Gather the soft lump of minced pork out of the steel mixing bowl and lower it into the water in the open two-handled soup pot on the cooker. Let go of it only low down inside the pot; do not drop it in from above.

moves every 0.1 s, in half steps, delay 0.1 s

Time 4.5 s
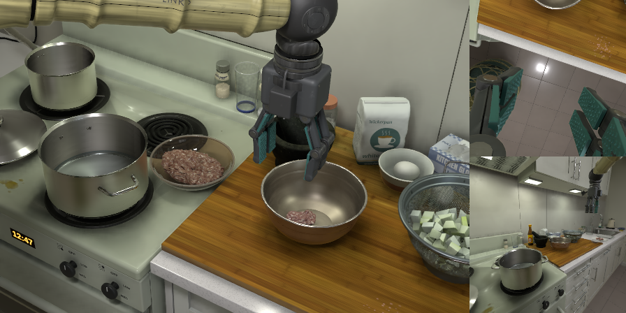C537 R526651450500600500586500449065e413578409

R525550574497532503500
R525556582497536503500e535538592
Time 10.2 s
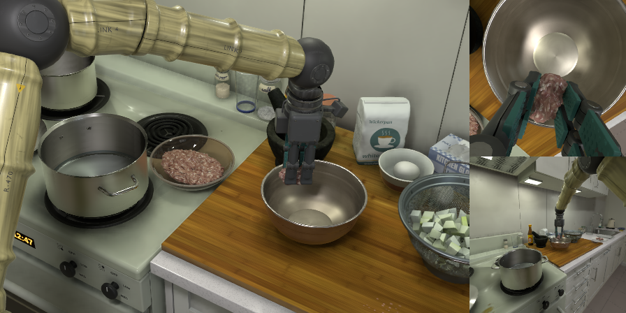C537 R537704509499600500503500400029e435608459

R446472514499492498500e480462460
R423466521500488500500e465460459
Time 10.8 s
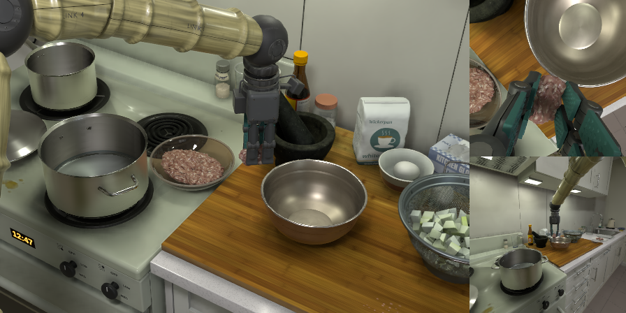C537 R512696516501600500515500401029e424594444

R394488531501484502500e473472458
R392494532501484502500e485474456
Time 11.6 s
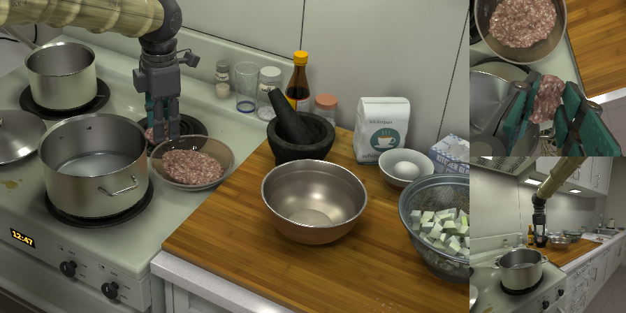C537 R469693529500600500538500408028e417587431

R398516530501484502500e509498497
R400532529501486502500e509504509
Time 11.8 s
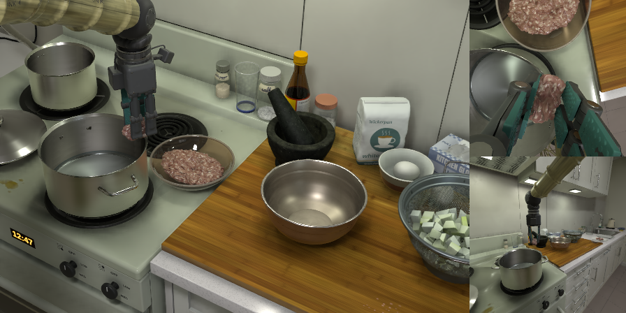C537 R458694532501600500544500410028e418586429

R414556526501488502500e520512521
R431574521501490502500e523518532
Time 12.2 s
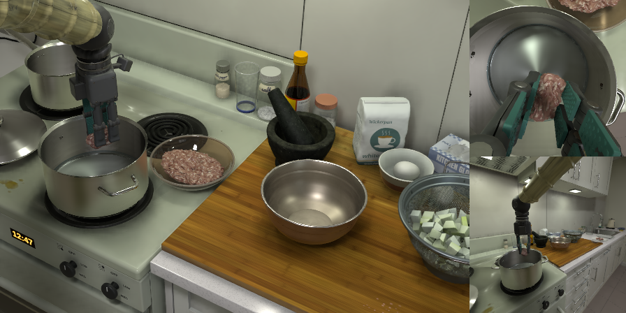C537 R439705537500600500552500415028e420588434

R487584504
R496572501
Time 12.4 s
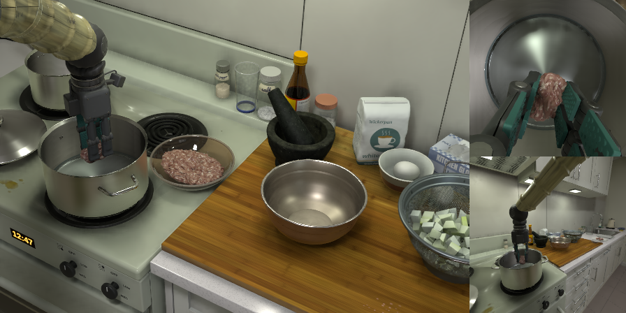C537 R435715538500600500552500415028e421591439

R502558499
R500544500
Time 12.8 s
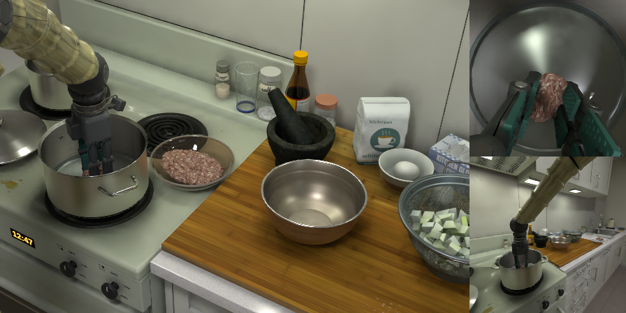C537 R435728538500600500552500415028e422595445

R501510497
R500502500
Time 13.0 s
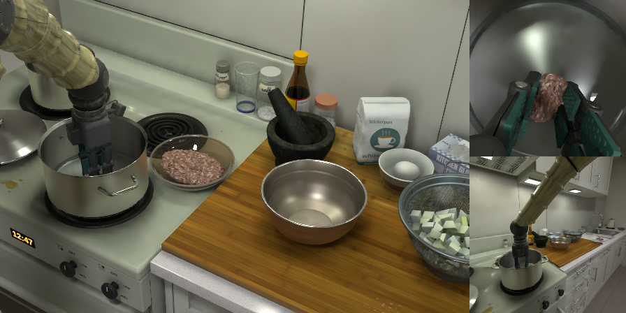C537 R435731538500600500552500415028e422596446

hold
hold
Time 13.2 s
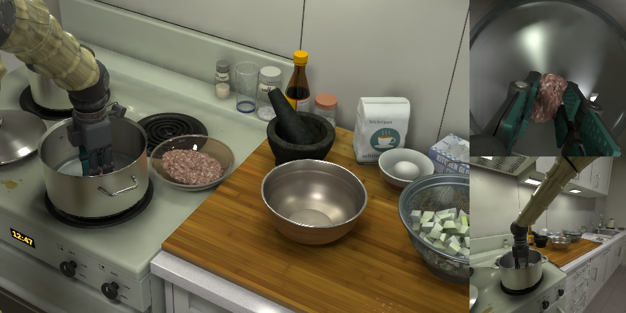C537 R435731538500600500552500415028e422596446

R500500500500500500526
hold
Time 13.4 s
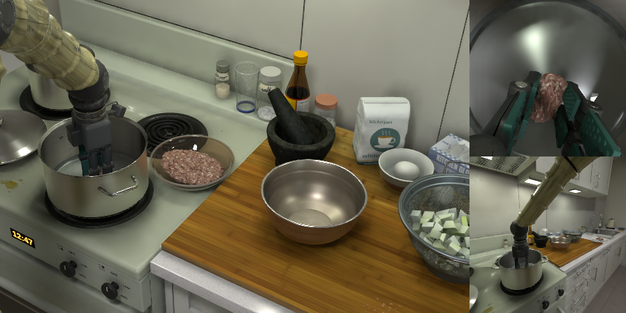C537 R435731538500600500552500415028e422596446

hold
hold
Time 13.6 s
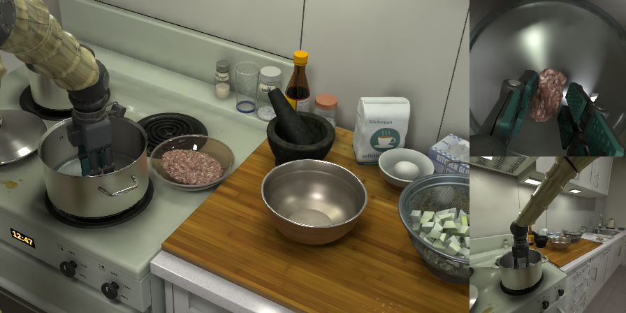C537 R435731538500600500552500415049e422596446

hold
hold
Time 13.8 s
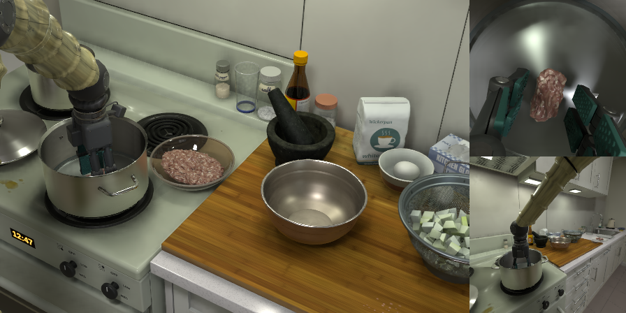C537 R435731538500600500552500415055e422596446

R500488500
R500474500
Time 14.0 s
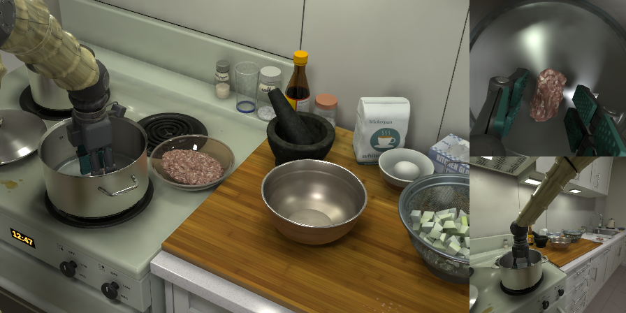C537 R435731538500600500552500415054e422596446

R500452500
R499432498
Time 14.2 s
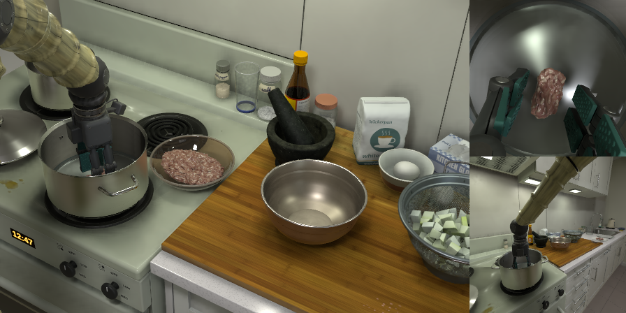C537 R435728538500600500552500415055e422595445

R500412500
R500400500
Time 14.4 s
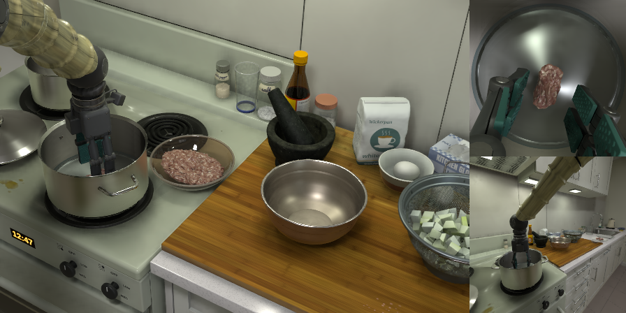C537 R435722538500600500552500415055e421593441

R500396500
R500398500
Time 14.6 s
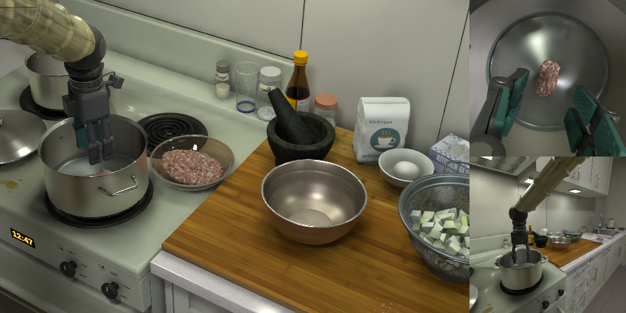C537 R435711538500600501552501415054e420590436

R500404500
R498414501e503484470
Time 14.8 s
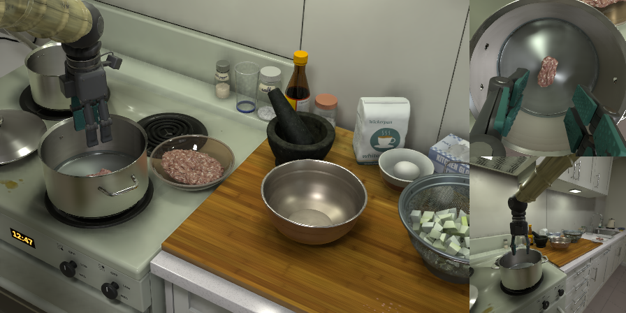C537 R435700538500600500552500415054e419587432

R498438501
R500462500
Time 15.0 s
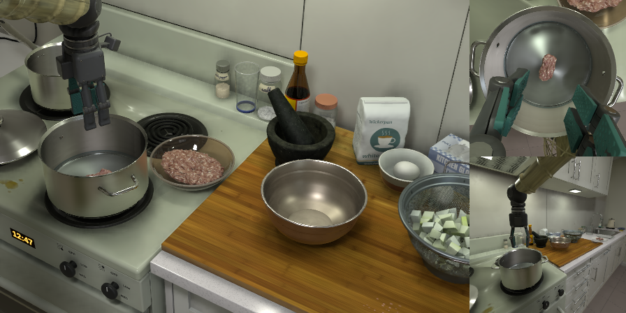C537 R435690538500600500552500415055e419585428

R500484500
hold
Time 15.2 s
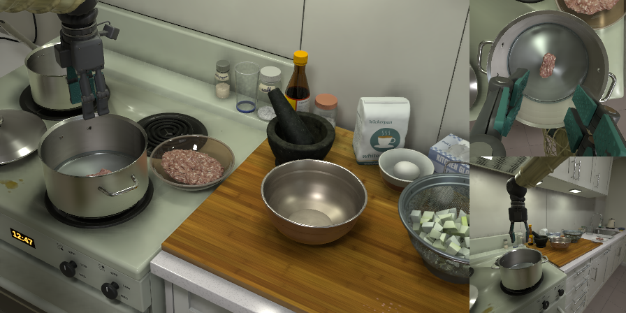C537 R435685538500600500552500415054e419584426

hold
hold
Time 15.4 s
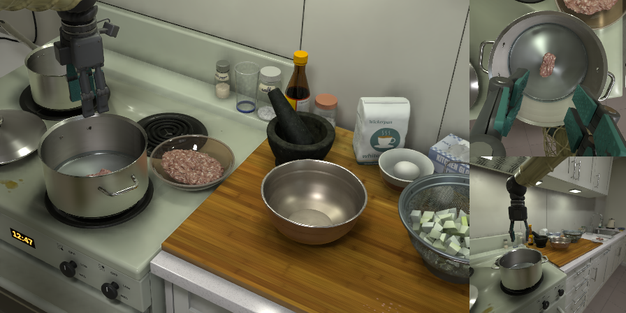C537 R435685538500600500552500415054e419584426

hold
hold
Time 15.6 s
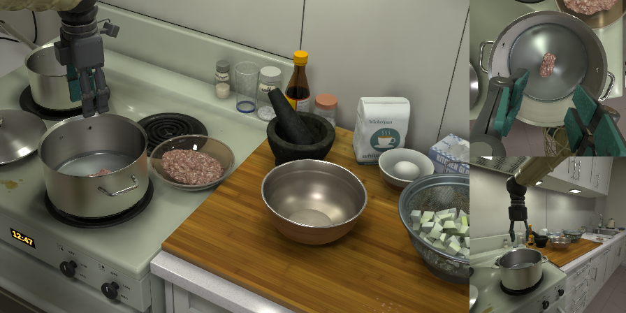C537 R435685538500600500552500415054e419584426

hold
hold
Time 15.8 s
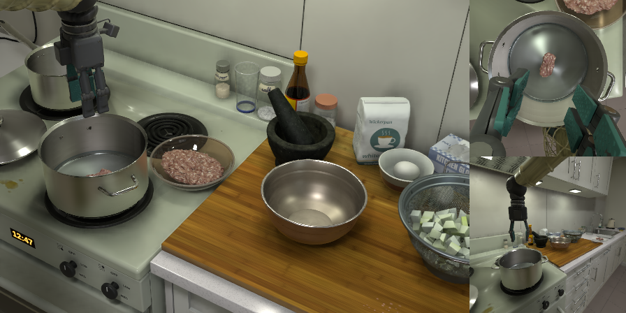C537 R435685538500600500552500415054e419584426

hold
hold
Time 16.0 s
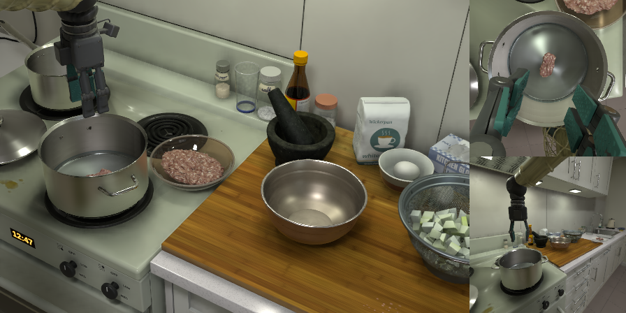C537 R435685538500600500552500415054e419584426

done
